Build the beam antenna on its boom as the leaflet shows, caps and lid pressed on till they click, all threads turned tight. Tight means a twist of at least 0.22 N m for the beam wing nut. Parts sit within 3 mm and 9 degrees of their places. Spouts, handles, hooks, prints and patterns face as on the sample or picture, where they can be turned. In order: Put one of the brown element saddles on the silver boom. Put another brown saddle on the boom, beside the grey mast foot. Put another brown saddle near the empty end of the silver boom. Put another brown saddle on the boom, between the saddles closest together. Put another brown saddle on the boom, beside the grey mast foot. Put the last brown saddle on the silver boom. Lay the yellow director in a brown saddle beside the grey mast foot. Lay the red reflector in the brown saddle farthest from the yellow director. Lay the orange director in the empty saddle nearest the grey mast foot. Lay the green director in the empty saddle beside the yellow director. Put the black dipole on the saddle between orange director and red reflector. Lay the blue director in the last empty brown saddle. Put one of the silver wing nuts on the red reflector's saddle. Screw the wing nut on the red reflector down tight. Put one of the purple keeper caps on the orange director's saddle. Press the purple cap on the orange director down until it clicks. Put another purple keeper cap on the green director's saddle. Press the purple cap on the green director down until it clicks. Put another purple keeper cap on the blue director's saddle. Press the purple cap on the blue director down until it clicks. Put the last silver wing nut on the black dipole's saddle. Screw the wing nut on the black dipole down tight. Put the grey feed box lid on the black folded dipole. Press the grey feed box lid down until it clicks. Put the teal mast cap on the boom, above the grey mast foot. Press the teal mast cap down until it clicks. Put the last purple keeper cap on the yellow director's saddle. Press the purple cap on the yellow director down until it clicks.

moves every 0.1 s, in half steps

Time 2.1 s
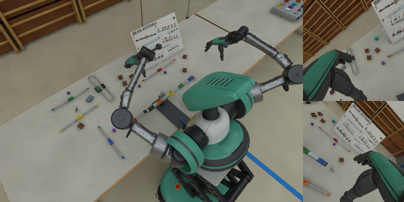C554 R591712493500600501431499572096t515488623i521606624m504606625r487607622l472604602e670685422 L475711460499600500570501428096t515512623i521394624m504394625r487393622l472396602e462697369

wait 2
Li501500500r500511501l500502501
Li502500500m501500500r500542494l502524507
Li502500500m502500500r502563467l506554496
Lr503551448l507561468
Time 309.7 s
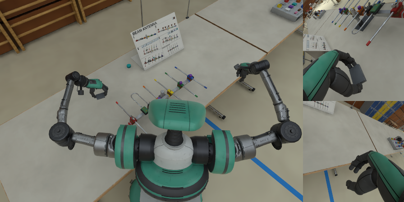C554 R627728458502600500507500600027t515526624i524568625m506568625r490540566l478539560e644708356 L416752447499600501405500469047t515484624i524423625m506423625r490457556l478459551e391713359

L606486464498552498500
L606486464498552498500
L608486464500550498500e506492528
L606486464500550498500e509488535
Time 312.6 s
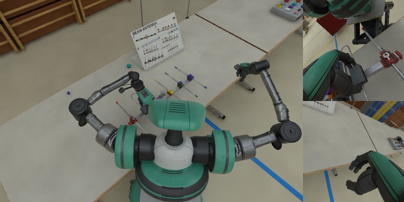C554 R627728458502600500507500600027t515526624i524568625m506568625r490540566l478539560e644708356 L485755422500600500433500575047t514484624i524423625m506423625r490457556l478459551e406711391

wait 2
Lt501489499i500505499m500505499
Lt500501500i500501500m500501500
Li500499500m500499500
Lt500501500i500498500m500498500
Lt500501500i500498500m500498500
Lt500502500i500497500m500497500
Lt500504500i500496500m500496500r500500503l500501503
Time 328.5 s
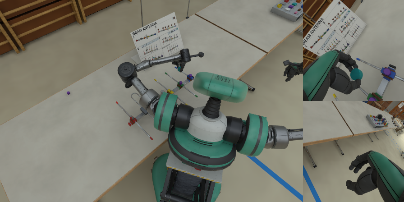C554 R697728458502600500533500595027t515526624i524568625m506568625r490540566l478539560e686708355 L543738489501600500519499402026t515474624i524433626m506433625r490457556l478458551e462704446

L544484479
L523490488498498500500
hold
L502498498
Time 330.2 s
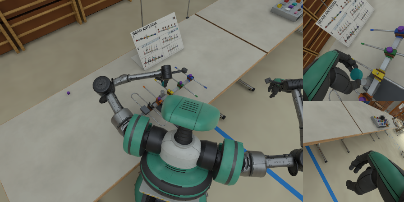C554 R661727427502600500532499595027t515526624i524568625m506568625r490540566l478539560e653708325 L512736455501600499520499402026t515474624i524433626m506433625r490457556l478458551e434701420

B487508500
hold
hold
hold
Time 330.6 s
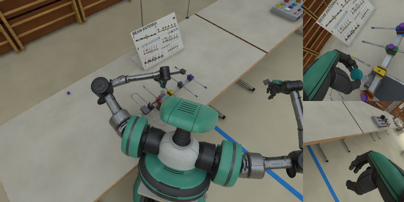C554 R661729426501600500532500595027t515526624i524568625m506568625r490540566l478539560e650708322 L512736455501600498520498402026t515474624i524433626m506433625r490457556l478458551e432701418

hold
hold
hold
hold
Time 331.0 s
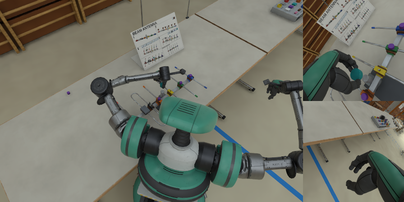C554 R660728426502600500532500595027t515526624i524568625m506568625r490540566l478539560e650708322 L511736454501600499520499402026t515474624i524433626m506433625r490457556l478458551e432701418

hold
hold
L500500498
L500512498
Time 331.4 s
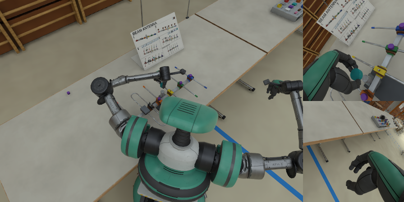C554 R660728426502600500532500595027t515526624i524568625m506568625r490540566l478539560e650708322 L511736454501600499520499402026t515474624i524433626m506433625r490457556l478458551e432701418

L500524496
L500530496
L500526496t502489498i498508498m500504499
L500516498
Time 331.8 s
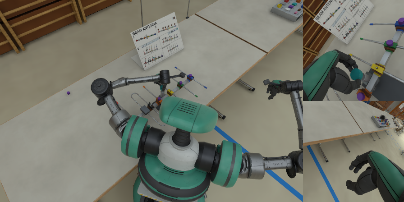C554 R660728426502600500532500595027t515526624i524568625m506568625r490540566l478539560e650708322 L511742454501600499520498402026t516474624i524433626m506433625r490457556l478458551e431703418

hold
hold
hold
L498508498
L498518498
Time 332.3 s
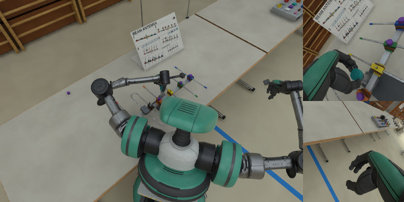C554 R660728426502600500532500595027t515526624i524568625m506568625r490540566l478539560e650708322 L511743454501600499520499402026t516474624i523433625m506433625r490457556l478458551e431704418

L500524500
L500524500
L500522498
L500518498
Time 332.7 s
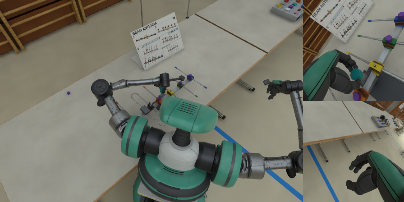C554 R660728426502600500532500595027t515526624i524568625m506568625r490540566l478539560e650708322 L511748454501600499520499402026t516474624i523433625m506433625r490457556l478458551e430706418

L500512500
hold
Lt500489497i499507498
hold
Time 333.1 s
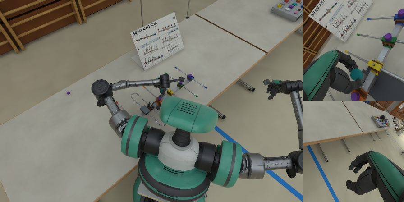C554 R660728426502600500532500595027t515526624i524568625m506568625r490540566l478539560e650708322 L511750454501600499520498402026t516474624i523433625m506433625r490457556l478458551e430707418

hold
L500500498
L500504498t501491498i500505498m500503499
Lt500497500i500502500m500501500
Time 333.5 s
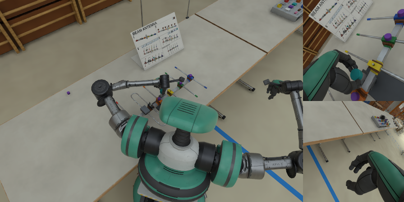C554 R660728426502600500532500595027t515526624i524568625m506568625r490540566l478539560e650708322 L511750453501600499520499402026t515474624i523433625m506433625r490457556l478458551e430707418

Lt500501500i500499500m500499500
Lt500501500m500499500
Lt500502500i500498500m500498500
Lt500502500i500498500m500497500
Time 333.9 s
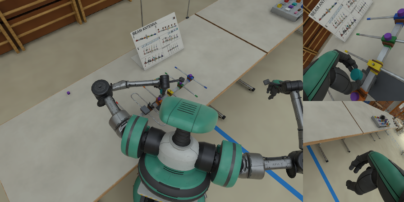C554 R660728426502600500532500595027t515526624i524568625m506568625r490540566l478539560e650708322 L511750453501600499520499402030t515476624i524431625m506432625r490457556l478458551e430707418

Lt500504500i500495500m500495500r500501501l500501501
Lr500501502
Lm500497500r500502506l501502505
Lr500501504l500501504
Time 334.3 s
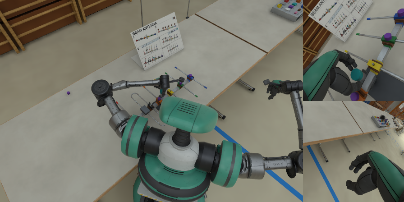C554 R660728426502600500532500595027t515526624i524568625m506568625r490540566l478539560e650708322 L511750453501600499520499402038t515480624i524426625m507427625r490458558l478459552e430707418

Lr500501507l501501506
Lr500501505l500501504
Ll501501503
hold
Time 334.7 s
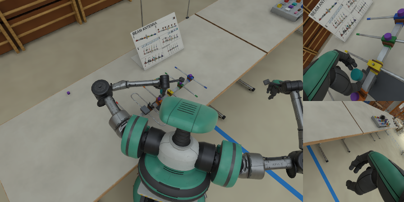C554 R660728426502600500532500595027t515526624i524568625m506568625r490540566l478539560e650708322 L511750453501600499520499402039t515480624i524426625m507426625r490460565l479461559e430707418

Lr500500501l500500501
L500498500l500500501
L500488500
L498478502
L495476514
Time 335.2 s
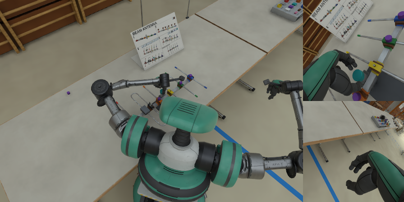C554 R660728426502600500532500595027t515526624i524568625m506568625r490540566l478539560e650708322 L511747454501600499520499402039t515480624i524426625m507426625r490460566l479461560e430706418

L494482527
L492494533e498494498
L494508529
L497518516
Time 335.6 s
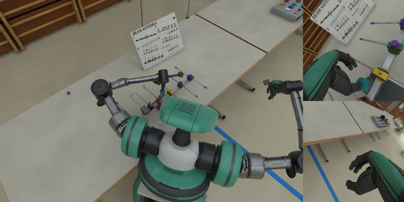C554 R660728426502600500532500595027t515526624i524568625m506568625r490540566l478539560e650708323 L510747460501600498520498402039t515480624i524426625m507426625r490460566l479461560e430705418

L498524506
L500528500
L500534502
L498538502
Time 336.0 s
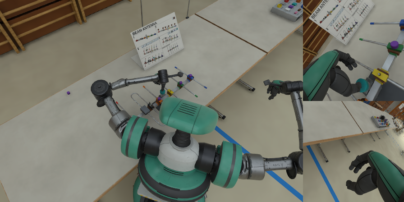C554 R660728425502600500532499595027t515526624i524568625m506568625r490540566l478539560e650708322 L510748461502600498520498402040t513481624i524426625m507426625r490460566l479461560e430706418

L498542502t502499501
L498544500
L498546500t503498501
R501502508 L498504506500500500500t504499501i500499500m500499500
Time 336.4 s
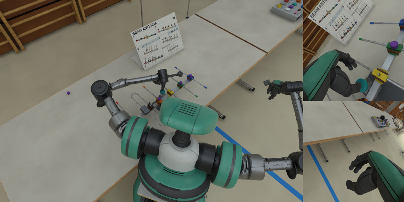C554 R660728425502600500532499595027t515526624i524568625m506568625r490540566l478539560e650708323 L510748460503600497520496402040t514481624i524426625m507426625r490460566l479461560e430706418

Lt504499502
Lm500499500
Lt501500500
hold
